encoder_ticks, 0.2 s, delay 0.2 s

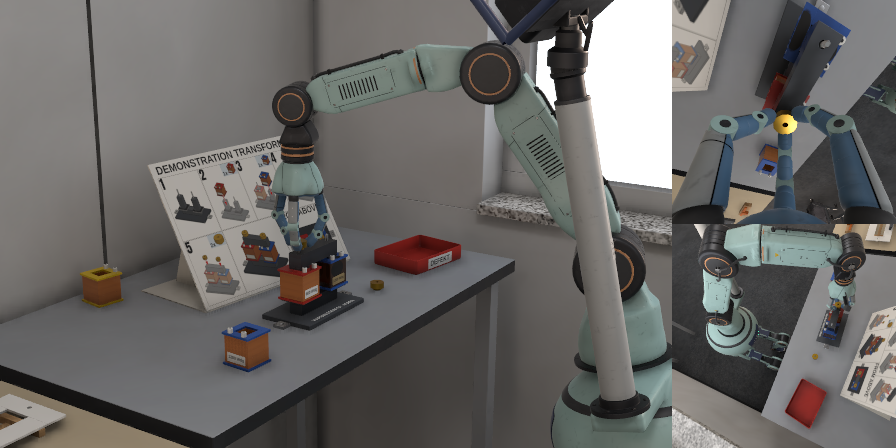R joints -15 16 79 -3 73 -154, 503 127 151, 0 0 -100, -98 18 0, 22, tips 0 -19 146, 18 8 147, -15 10 146. Torso joints 110. Base. Camera -474 1721 717, 47 -84 -28, -87 -49 -1
1877,2229,2951,2011,2877,298,22,0,-19,146,18,8,147,-15,10,146,110,0,0,2048

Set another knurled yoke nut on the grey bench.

1877,2227,2953,2011,2876,136,7,0,-13,143,5,2,141,-4,6,141,110,0,0,2048
